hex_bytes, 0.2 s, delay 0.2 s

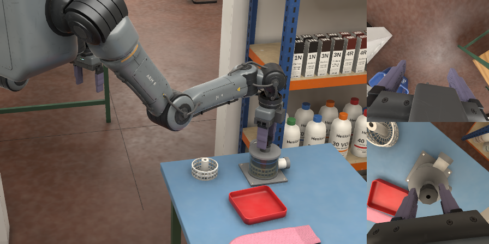R 264 854 1430, 0 100 0, 53 0 85, 47. L -328 866 1832, 0 100 0, 79 0 -61, 94. Base. Camera 975, 1 49 87, 100 -2 0

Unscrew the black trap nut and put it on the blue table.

7FD7F88097FE80BD3C7F9800800800800800800000800800800
